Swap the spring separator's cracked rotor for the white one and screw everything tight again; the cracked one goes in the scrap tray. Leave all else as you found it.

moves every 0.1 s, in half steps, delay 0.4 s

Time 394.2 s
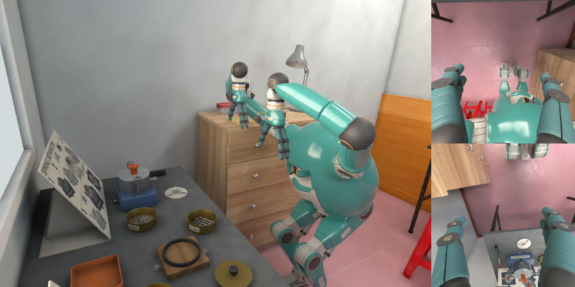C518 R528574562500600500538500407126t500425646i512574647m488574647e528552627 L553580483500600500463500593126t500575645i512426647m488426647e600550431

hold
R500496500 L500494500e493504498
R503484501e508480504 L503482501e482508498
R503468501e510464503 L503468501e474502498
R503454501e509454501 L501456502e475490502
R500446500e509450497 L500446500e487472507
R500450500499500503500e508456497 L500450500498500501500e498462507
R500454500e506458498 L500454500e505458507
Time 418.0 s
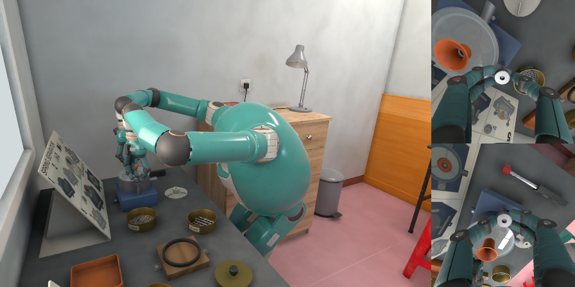C518 R413605508500600501557499582019t500482645i512518646m488518646e424552581 L431606474500600500582500442025t500522645i512479646m488480646e474557413

R499500503500608500500t500498500m500502500 L501498502500392500500t500475488i500520492m500521492e502486499
R500500500500612500500t500498500i500502500 L501498502500388500500m500520492
R501500502500612500500t500498500m500501500e503488503 L501498502500388500500
R501500502500614500500t500498500m500501500 L501498502500386500500i500517493m500519492
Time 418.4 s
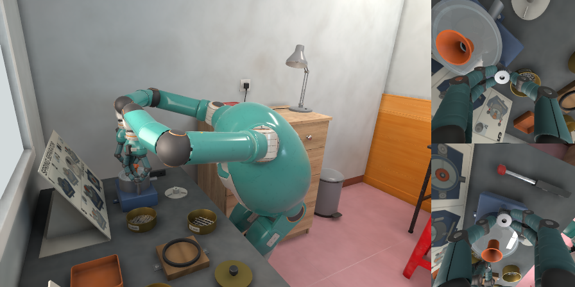C518 R413605508500600500574499567025t500479645i512521646m488521646e424552581 L431606474500600500593500462019t500518644i512483646m488482646e474556413

R501500502500612500500e504484501 L500498500500386500500t500478490m500518493e504482501
R501500502500612500500i500501500 L500498500500386500500
R501498502500612500500 L500498500500388500500t500476489i500519493m500520492
R503500501500614500500e505484502 L500498500500388500500t500475487i500519492
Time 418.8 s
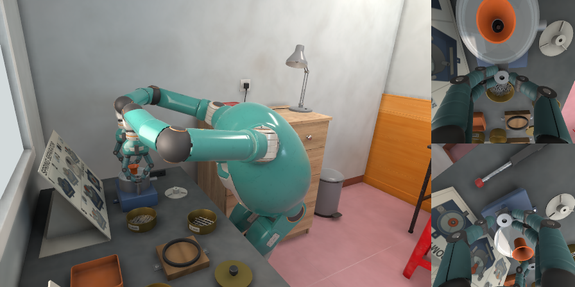C518 R413605508500600500600500491029t500476645i512523646m488523646e425550582 L431606475500600500591500542016t500517644i512484645m488483646e474554413

R503500501500614500500 L500498500500386500500
R502498499500614500500 L500498500500386500500t500476488e503482503
R502500499500612500500 L500498500500388500500
R502500499500612500500e505484496 L500498500500388500500t500478489i500518493m500519492
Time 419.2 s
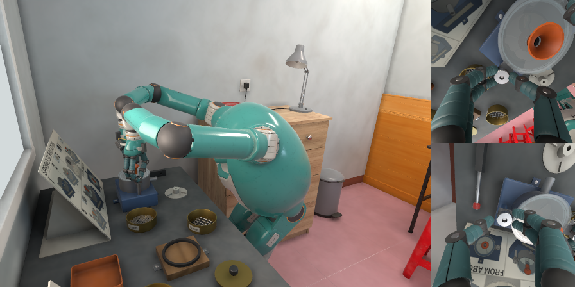C518 R413605508500600500561500421031t500475645i512524646m488523646e426547582 L431606475500600500530500595016t500517644i512484645m488483646e475551414

R502500499500612500500 L502498499500386500500
R502500499500614500500e507482495 L502498499500386500500e505480502
R502500499500612500500 L502498499500388500500t500478490i500517494m500518493
R502498499500612500500 L502498499500388500500
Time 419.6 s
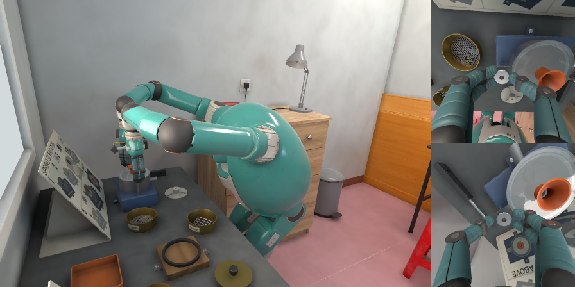C518 R413605508500600500482500402031t500475645i512524646m488523646e427544582 L430606475500600500450500586016t500517644i512484645m488483646e475548414

R502500499500612500500e507480495 L502498499500386500500
R502500499500614500500 L502498499500386500500t500479490i500516493m500517493
R502500499500612500500 L502498499500388500500t500480491i500515494m500516494
R499500498500612500500e508482493 L502498499500388500500i500514494e506480504
